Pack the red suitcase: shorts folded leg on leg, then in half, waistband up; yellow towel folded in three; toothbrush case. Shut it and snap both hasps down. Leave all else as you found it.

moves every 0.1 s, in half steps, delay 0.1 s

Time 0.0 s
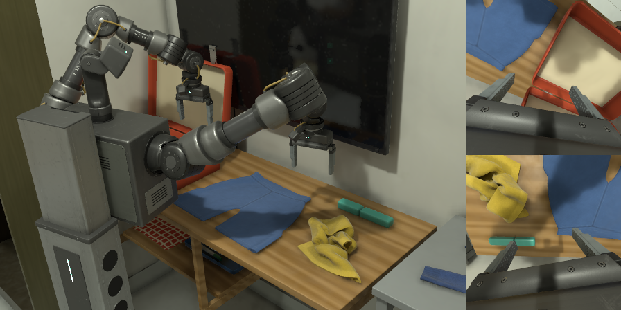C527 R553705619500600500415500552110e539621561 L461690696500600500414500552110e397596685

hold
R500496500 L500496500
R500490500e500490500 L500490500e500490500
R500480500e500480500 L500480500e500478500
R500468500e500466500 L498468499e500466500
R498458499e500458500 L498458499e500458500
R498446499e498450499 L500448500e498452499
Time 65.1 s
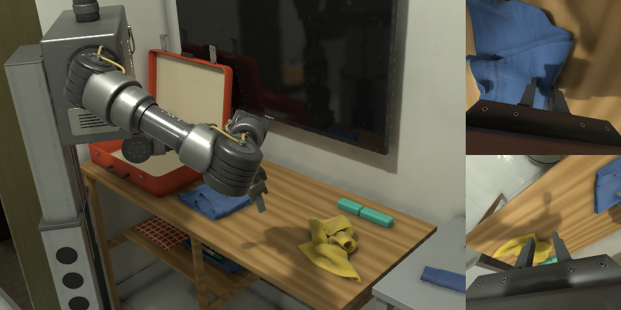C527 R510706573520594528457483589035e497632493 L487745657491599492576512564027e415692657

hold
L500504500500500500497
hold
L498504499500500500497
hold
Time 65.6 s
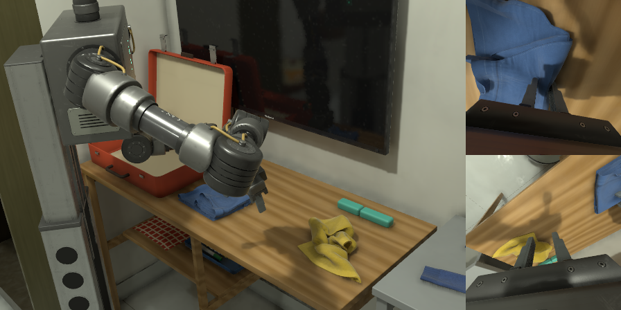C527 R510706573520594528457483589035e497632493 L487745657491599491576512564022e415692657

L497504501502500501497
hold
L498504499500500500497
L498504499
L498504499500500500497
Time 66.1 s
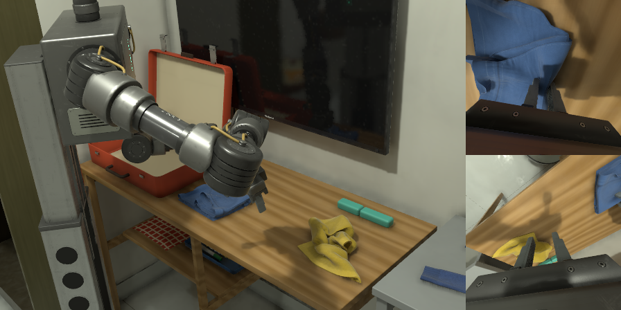C527 R510706573520594528457483589035e497632493 L487744657491599492576512564018e415692657

hold
L498504499500500500497
hold
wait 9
L498502499499500502492
L498502499499500502492
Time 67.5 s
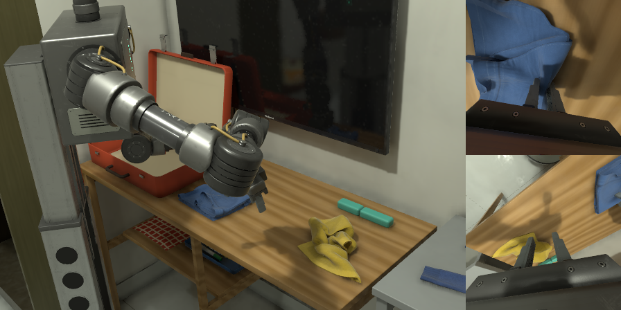C527 R510706573520594528457483589035e497632493 L487744657492599492576512564016e415692657

L498502499500500500492
L497502501500500500494
L497502501500500500494
L497504501500500500495
L498504499502500501495
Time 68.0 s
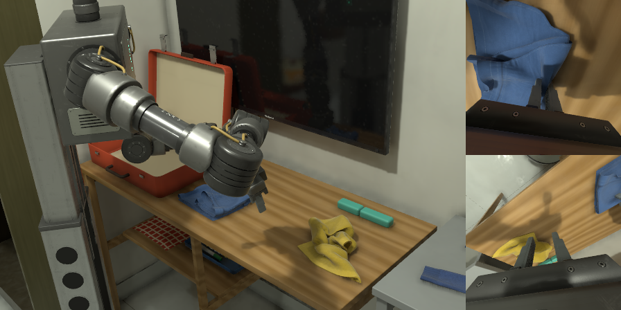C527 R510706573520594528457483589035e497632493 L487744657491599492576512564009e415692657

hold
hold
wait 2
L498500499499500497500
L498496499501500494500
L500492500501500492500
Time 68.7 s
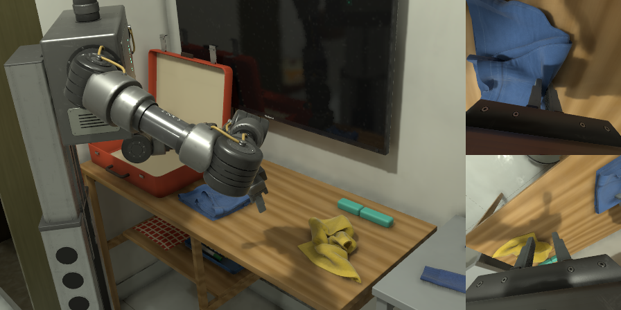C527 R510706573520594528457483589035e497632493 L487744657492599492576511564009e415692657

L502490501502500490500
L504486502503500488500
L504482502504500486500
L503478503504500486500
L505476504504500484500
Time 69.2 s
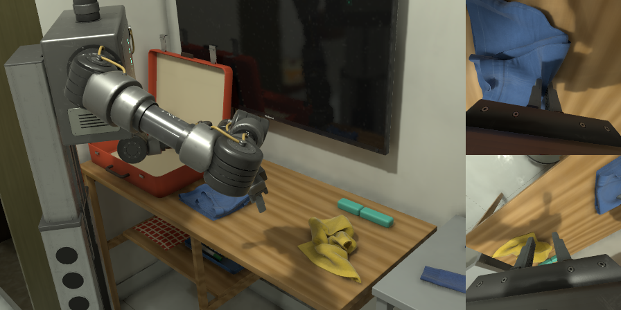C527 R510706573520594528457483589035e497632493 L488741657501600494577503564009e410692659

L505474504504498484500
L506472502504498484500
L506468502503500484500
L507464503503500482500
L510460507503500482500
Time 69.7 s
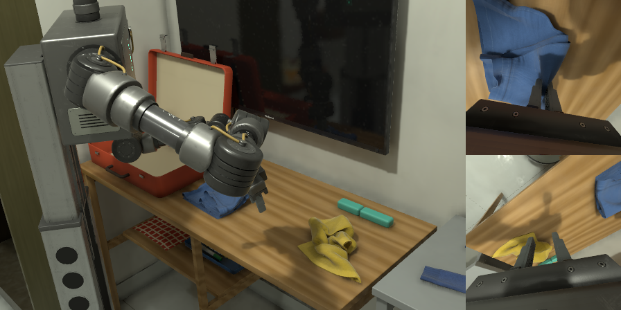C527 R510705573520594528457483589035e497632493 L489735658512599498576492564008e406693662

L515456511503500482500
L518452514503500482500
L518454514503500482500
L513468510
L507486505501500494500
